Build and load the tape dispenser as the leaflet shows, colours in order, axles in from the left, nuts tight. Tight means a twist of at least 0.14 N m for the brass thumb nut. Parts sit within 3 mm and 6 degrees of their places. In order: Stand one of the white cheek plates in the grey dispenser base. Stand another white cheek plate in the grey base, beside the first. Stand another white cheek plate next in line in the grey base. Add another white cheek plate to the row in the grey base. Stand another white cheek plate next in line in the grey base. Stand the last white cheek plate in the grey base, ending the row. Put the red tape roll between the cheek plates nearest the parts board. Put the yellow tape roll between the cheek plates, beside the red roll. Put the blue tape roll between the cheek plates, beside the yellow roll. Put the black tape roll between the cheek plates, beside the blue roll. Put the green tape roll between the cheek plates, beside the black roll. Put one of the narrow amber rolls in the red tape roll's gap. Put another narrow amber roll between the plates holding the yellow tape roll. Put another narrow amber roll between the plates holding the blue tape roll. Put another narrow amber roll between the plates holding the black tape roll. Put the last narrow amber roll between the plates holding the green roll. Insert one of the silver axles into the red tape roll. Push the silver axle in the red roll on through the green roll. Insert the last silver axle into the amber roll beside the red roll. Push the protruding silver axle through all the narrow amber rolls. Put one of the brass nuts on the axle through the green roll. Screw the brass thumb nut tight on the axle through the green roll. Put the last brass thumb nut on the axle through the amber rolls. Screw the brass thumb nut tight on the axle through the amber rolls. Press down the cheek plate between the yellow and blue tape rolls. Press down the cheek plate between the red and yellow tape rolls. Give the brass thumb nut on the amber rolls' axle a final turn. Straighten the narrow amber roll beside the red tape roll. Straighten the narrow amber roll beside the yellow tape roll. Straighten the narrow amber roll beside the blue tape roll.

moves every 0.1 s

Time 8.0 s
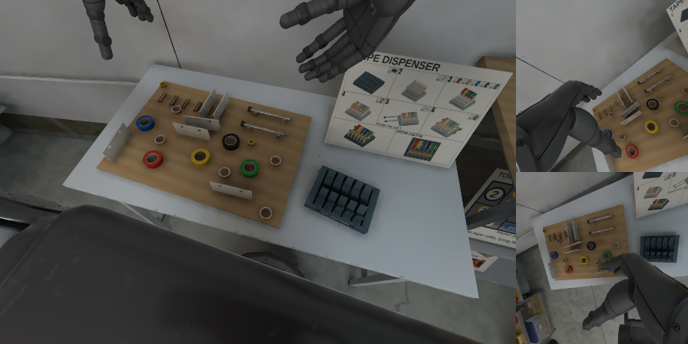C562 R515549329408538490531585542096t515488623i521606624m504606625r487607622l472604602e610524275 L445557351500600500467500406096t515512623i521394624m504394625r487393622l472396602e375525280 E519561

R500486499465530539500e522521485
R506483504460532540500e522522483
R514481510455534542500e522525481
R523482516451534543500e522526479
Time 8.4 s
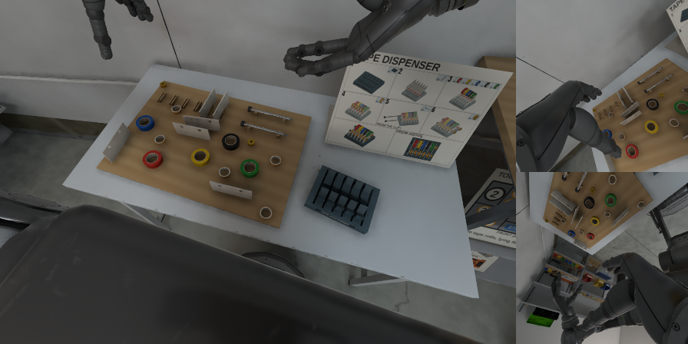C562 R518540334406486531479596481096t515488623i521606624m504606625r487607622l472604602e620533268 L444557351500600500467500406096t515512623i521394624m504394625r487393622l472396602e375525280 E519561

R533487520449533543500e521525476
R542493524445533544500e519523474
R551502526442532546500e520523470
R558509526441532548500
